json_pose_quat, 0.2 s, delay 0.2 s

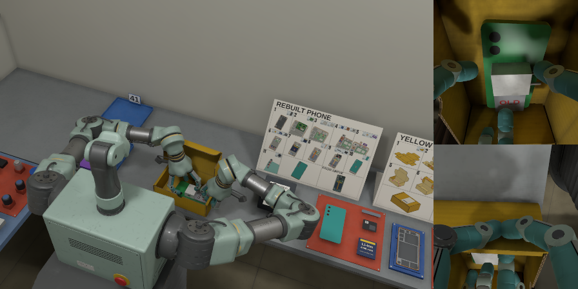R 432 -135 856, 8 27 -96, -83 55 8, 6, tips 0 -11 143, 7 -1 141, -13 8 145. L 465 -22 856, 2 -24 -97, 90 43 -9, 62, tips 0 39 147, 34 -20 147, -34 -20 147. Base. Camera -528 -425 2151, 68 20 -71, 34 -94 6
{"right": {"position": [0.432, -0.135, 0.856], "rotation": [0.102, -0.466, 0.873, 0.101], "gripper": 0.006, "thumb": [0.000, -0.011, 0.143], "index": [0.007, -0.001, 0.141], "middle": [-0.013, 0.008, 0.145]}, "left": {"position": [0.465, -0.022, 0.856], "rotation": [0.071, 0.523, 0.843, -0.100], "gripper": 0.062, "thumb": [0.000, 0.039, 0.147], "index": [0.034, -0.020, 0.147], "middle": [-0.034, -0.020, 0.147]}, "base": [0.000, 0.000, 0.000]}

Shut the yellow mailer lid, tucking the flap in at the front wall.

{"right": {"rotation": [0.103, -0.467, 0.873, 0.101], "gripper": 0.000, "thumb": [0.000, -0.002, 0.138], "index": [-0.005, -0.003, 0.135], "middle": [0.006, -0.003, 0.133]}, "left": {"position": [0.467, -0.026, 0.855], "rotation": [0.070, 0.523, 0.843, -0.104], "gripper": 0.076, "thumb": [0.000, 0.047, 0.147], "index": [0.040, -0.024, 0.147], "middle": [-0.041, -0.024, 0.147]}}
